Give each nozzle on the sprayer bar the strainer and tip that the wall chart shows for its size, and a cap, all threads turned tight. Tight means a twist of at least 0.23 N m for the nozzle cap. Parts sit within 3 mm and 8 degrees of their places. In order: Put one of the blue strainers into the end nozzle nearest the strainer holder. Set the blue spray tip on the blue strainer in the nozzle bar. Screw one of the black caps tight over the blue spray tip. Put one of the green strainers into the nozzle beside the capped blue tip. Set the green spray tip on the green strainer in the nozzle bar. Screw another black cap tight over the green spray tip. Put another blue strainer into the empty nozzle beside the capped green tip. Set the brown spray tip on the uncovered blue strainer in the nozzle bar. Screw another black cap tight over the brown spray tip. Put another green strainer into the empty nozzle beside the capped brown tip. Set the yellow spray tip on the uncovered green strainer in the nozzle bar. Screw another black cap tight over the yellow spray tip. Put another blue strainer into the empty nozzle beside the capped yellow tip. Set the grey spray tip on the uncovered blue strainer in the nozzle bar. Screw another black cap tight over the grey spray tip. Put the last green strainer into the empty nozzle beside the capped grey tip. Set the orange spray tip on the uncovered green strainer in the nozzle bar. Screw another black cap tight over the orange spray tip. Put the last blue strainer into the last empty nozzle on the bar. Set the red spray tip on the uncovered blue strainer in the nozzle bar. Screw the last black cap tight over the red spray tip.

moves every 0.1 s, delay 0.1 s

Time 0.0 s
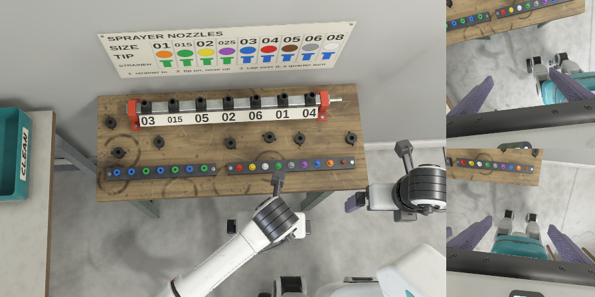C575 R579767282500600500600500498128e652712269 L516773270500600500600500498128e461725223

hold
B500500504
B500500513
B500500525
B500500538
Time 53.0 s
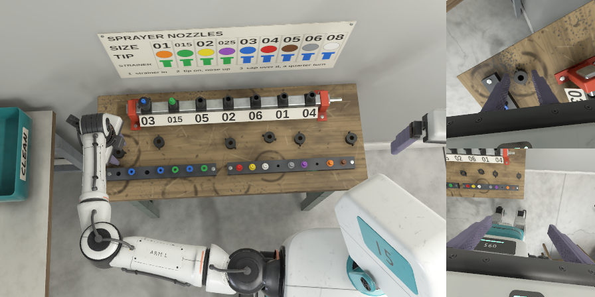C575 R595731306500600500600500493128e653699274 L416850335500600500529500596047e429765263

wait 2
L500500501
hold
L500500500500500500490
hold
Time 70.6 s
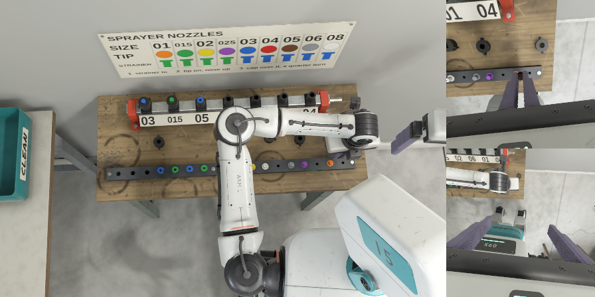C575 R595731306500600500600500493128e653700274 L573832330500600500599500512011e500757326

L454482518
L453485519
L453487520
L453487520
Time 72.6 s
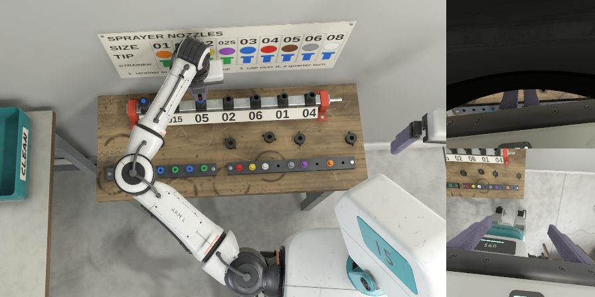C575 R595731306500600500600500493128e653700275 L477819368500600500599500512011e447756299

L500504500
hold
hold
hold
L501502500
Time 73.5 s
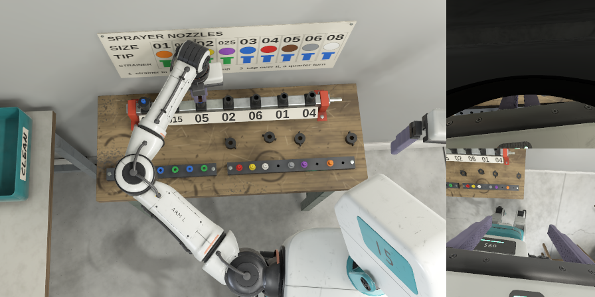C575 R595731306500600500600500493128e653700275 L477823368500600500599500513011e447757299

hold
hold
L500500500500500500511
hold
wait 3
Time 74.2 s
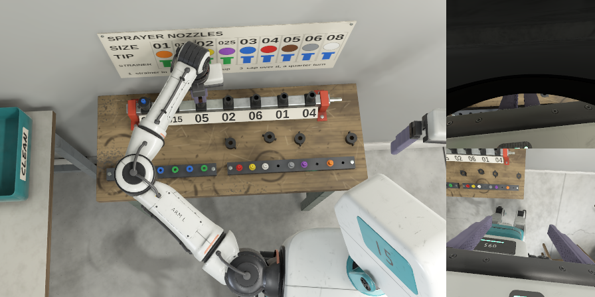C575 R595731306500600500600500493128e653700275 L477824368500600500599500513014e447758299

hold
L500495500
L500486500
L495481494500500500528e495490492
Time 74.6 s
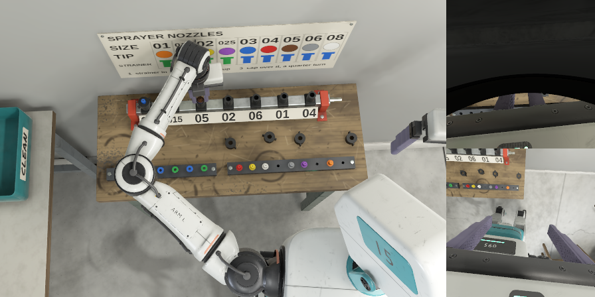C575 R595731306500600500600500493128e653700275 L477822368500600500599500513022e447758299

L486485482500498500500
L477495474500497500500
L472506474500497500500
L471514476500497500500
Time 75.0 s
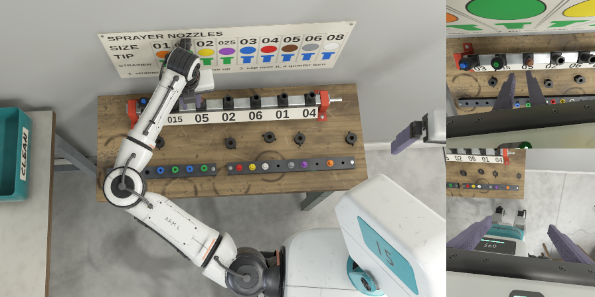C575 R595731306500600500600500493128e653699275 L470818360500600500599500516036e442756293

L470519478499496500500
L470521480499496500500
L471523482500497500500
L473525483500497500500
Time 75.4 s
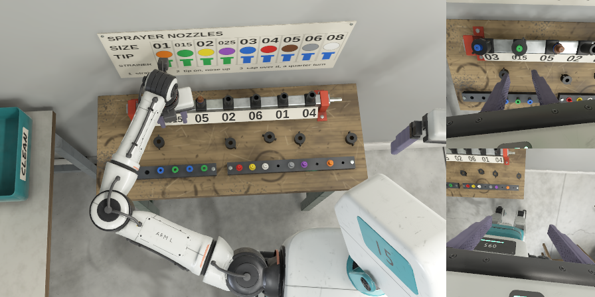C575 R595731306500600500600500493128e653699275 L457826351500600500598500521050e435760280

L474527484500497500500
L478528487500497500500
L484528490500497500500
L490524494500497500500
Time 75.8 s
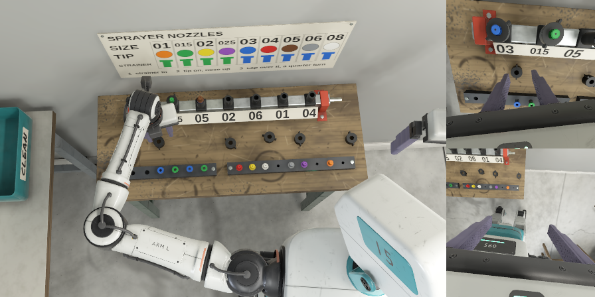C575 R595731306500600500600500493128e653699275 L447838344500600500597499526050e431763272

L496518498
L499511500
hold
hold
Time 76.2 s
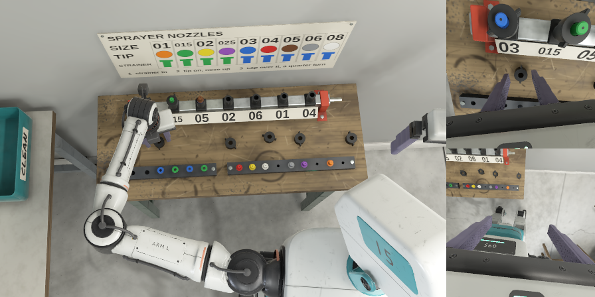C575 R595731306500600500600500493128e653699275 L445845343501600500596499528050e431764270

hold
L501500500
L501502500
L500510500
L500517500
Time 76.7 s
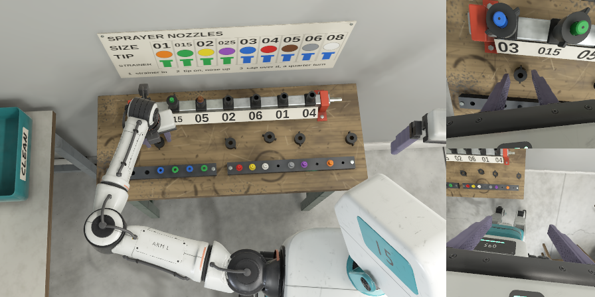C575 R595731306500600500600500493128e653699275 L446846343500600500596499528050e431765270

L500514500
L500505500500500501500
hold
L500499500500500500473
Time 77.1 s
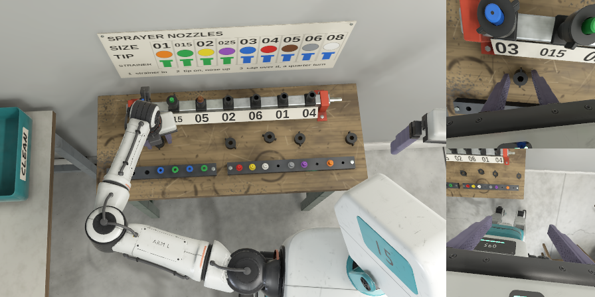C575 R595731306500600500600500493128e653699275 L446850343500600500596500528050e431765271

hold
hold
hold
hold
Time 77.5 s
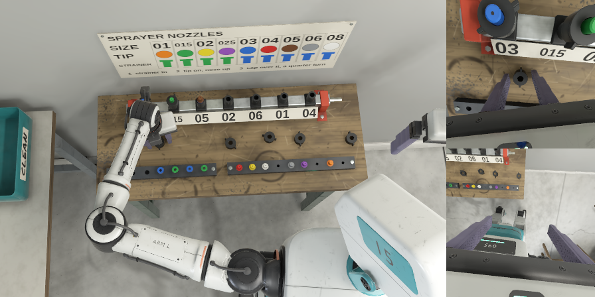C575 R595731306500600500600500493128e653699275 L446850343500600500596500528040e431765271

hold
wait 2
L500490500500500500490
L500478500500499500500
L502466502500494500500
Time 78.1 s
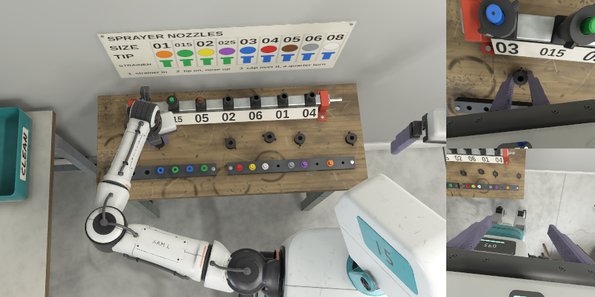C575 R595731306500600500600500493128e653699275 L445848343500600500596500528031e431765271

L506458504500489500500
L512453509500486500500e504490509
L518452514499486500500e507486518
L524456519499486500500
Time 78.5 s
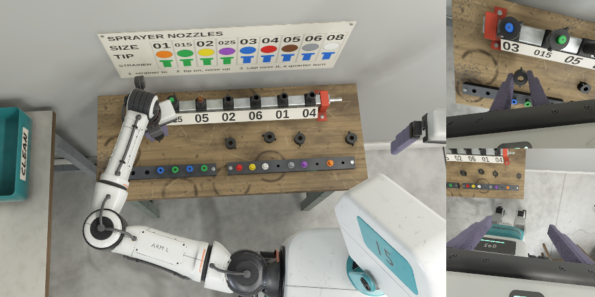C575 R595731306500600500600500493128e653699275 L448831345500600501591500541030e431762271

L529460523500486500500
L534467526500486500500
L538474528500486500500
L541488531500486500500
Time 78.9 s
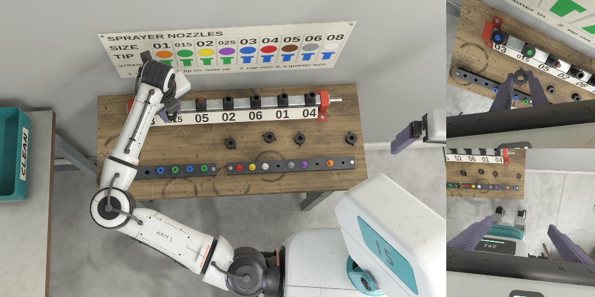C575 R595731306500600500600500493128e653699275 L460813355500600500580500560030e437756284

L540502530500486500500
L528518522501486500500
L515528512501486500500e508504510
L505528505
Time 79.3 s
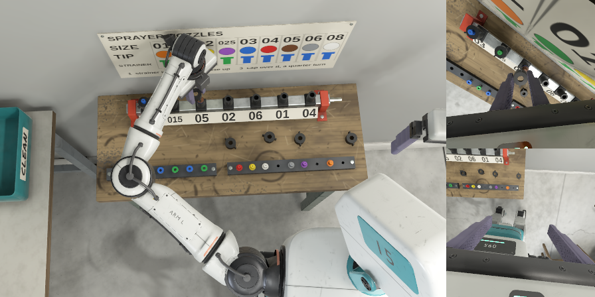C575 R595731306500600500600500493128e653699275 L476813367499600499566501575030e447754299

L501521501
L500513500500499500500
hold
hold
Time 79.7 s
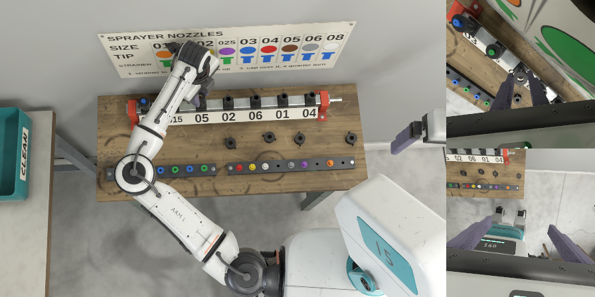C575 R595731306500600500600500493128e653700275 L477822368500600500560500580030e447757299

hold
L500502499
L500504499
L500506500
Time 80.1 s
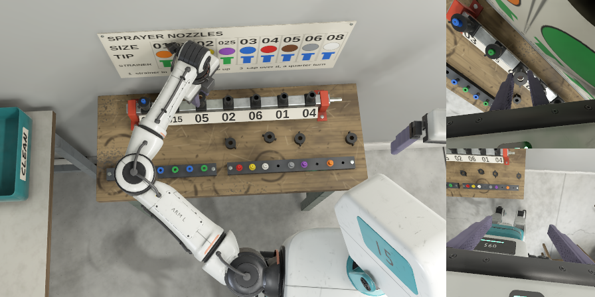C575 R595731306500600500600500493128e653700275 L478823368500600500559500580030e447757299

L499507500
L499506500
hold
L499500500
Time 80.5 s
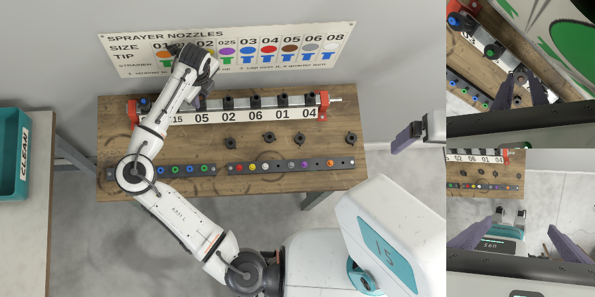C575 R595731306500600500600500493128e653700275 L477826368500600500559500580030e447758299

hold
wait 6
L499503500
L500505500500504500500
L500504500500523500500
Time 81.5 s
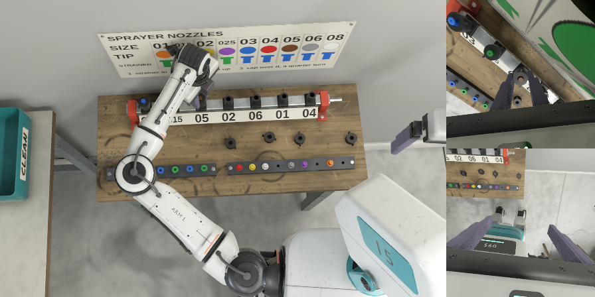C575 R595731306500600500600500493128e653700275 L477826368500600500559500580030e447758299

L499502500500544500500
L499502500500554500500e500499500
L499501500500555500500
L499501500500555500500
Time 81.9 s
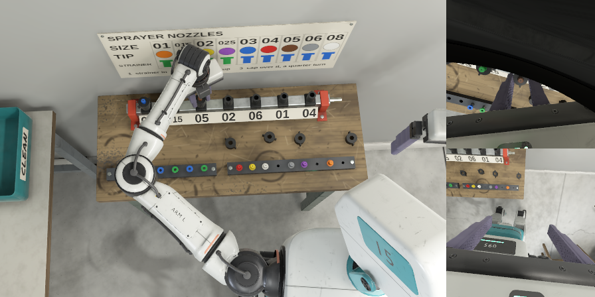C575 R595731306500600500600500493128e653699275 L477827368500600500588500547030e447759299

L499500500500555500500
L499500500500556500500
L500500500500552500500e500499500
L500499500500533500500
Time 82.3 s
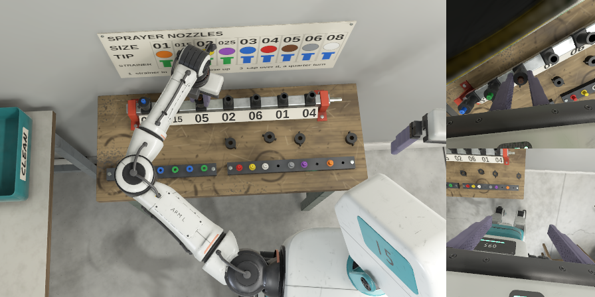C575 R595731306500600500600500493128e653699275 L477827368500600500594500467030e446760299

hold
L500499500
hold
L500499500500502500517
hold
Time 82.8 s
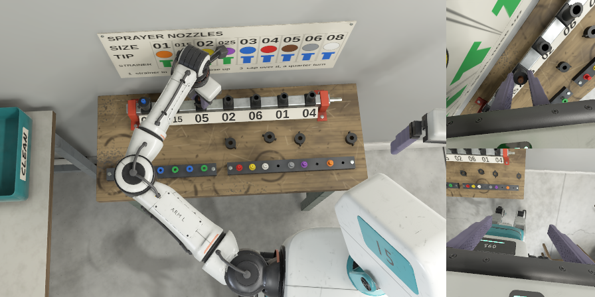C575 R595731306500600500600500493128e653699275 L477827368500600500575500434031e446759299

hold
L500499500500501500500
hold
hold
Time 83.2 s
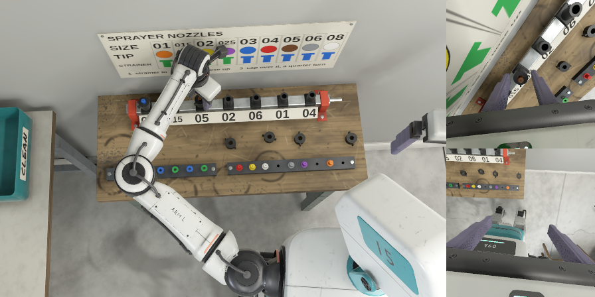C575 R595731306500600500600500493128e653699275 L477827368500600500574500433048e446759299

L500498500
L500486500
L500472499500499500482
L497464491500494500500
L492464482500488500500
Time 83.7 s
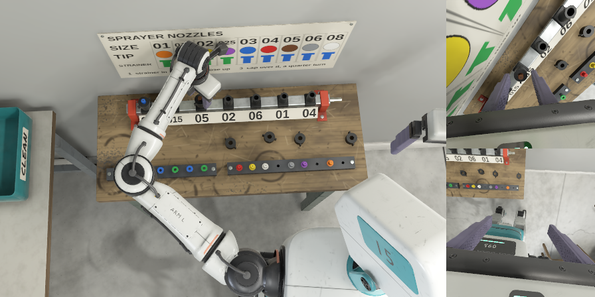C575 R595731306500600500600500493128e653699275 L477823368500600500574500433048e447757299

L487475470500486500500
L484490461499486500500e478499467
L483502457499485500500e477503462
L483510457499485500500
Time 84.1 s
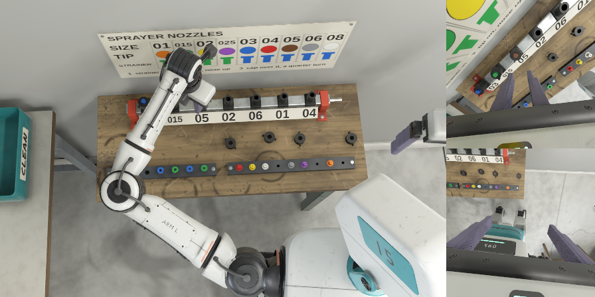C575 R595731306500600500600500493128e653699275 L472810356500600501586501449030e439755289

L483516459499486500500
L484520460499486500500
L485524462499485499500
L485528465499485500500
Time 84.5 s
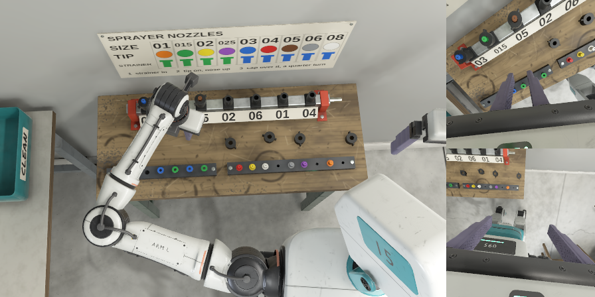C575 R595731306500600500600500493128e653699275 L466815340500600501594501466030e431760271

L487532469499486500500
L489535473500486500500
L493535481500486500500
L496532489499487500500
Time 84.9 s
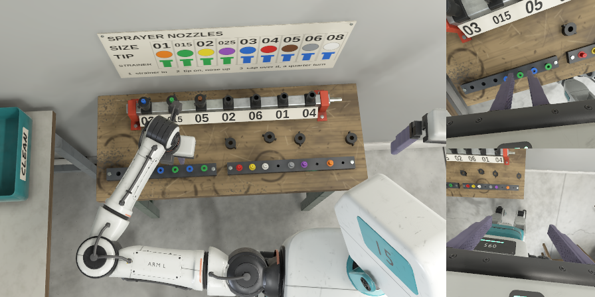C575 R595731306500600500600500493128e653699275 L460828325500600500599500488030e428764255

L498526495499492500500
L499520499500497500500
L500511500
hold
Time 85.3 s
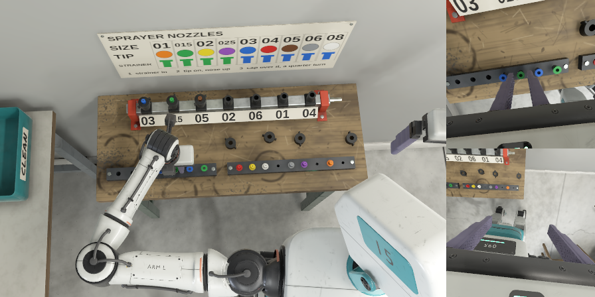C575 R595731306500600500600500493128e653699275 L458842321500600500600500504030e428765253

hold
hold
hold
L500500500500500500485
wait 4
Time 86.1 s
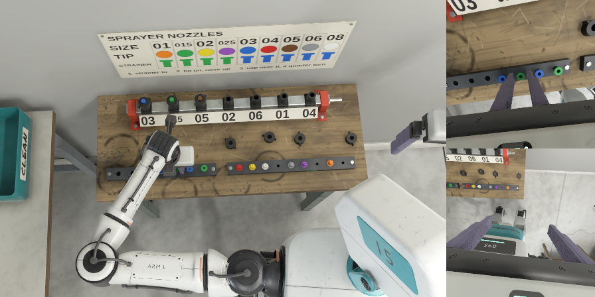C575 R595731306500600500600500493128e653699275 L458843321500600500600500504020e428765253

hold
L500494500
L500484500500500500496
L504475505
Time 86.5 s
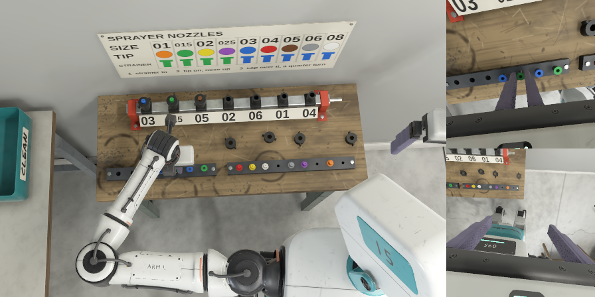C575 R595731306500600500600500493128e653699275 L458841321500600500600500504018e428765253

L512470514
L519470524
L525473530
L528476533e510489543
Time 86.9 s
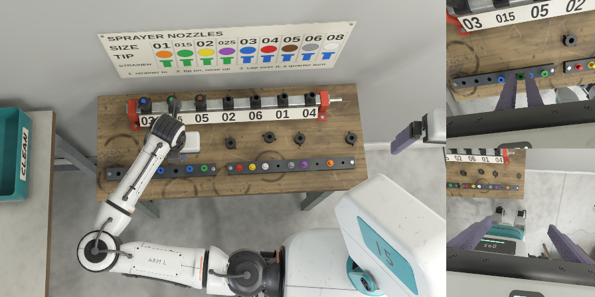C575 R595731306500600500600500493128e653699275 L464828328500600500600500504018e429764260

L528478535e513486542
L529480535
L529482535
L530484536
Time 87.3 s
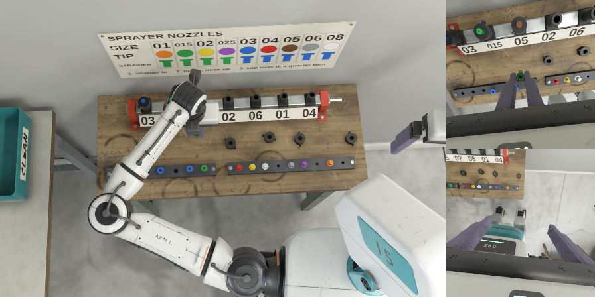C575 R595731306500600500600500493128e653699275 L477819343500600499600500504018e434758279

L530485537
L530487537
L530491536
L526497532e528493529
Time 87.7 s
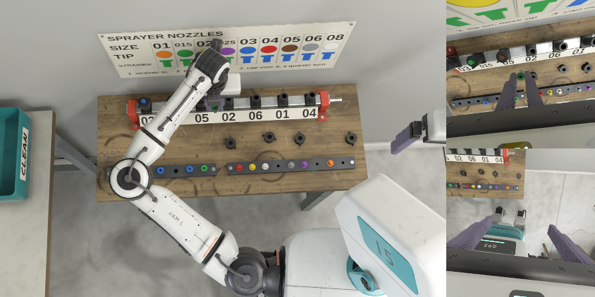C575 R595731306500600500600500493128e653699275 L490813359500600499600500504018e445754297

L520505524e520495518
L512510515e511502510
L504512506e503504503
L500509501e500503501
